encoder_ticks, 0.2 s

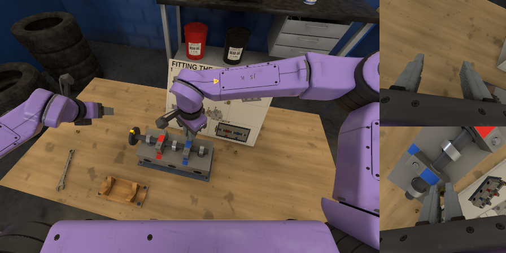R joints 115 21 74 110 84 92 -76, 392 -2 158, 0 0 -100, 75 66 0, 12. L joints 148 94 37 135 41 81 24, 481 330 177, 62 0 -79, 0 -100 0, 61. Torso joints 745. Base. Head 0 56. Camera 121 0 609, 56 0 -83, 0 -100 0
3362,2287,2890,3301,3000,3089,1189,12,3736,3116,2464,3587,2516,2968,2320,61,745,0,0,2048,2048,2685

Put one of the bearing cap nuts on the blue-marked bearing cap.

3349,2292,2902,3301,2985,3100,1651,0,3735,3116,2464,3586,2517,2966,2320,61,745,0,0,2048,2049,2685
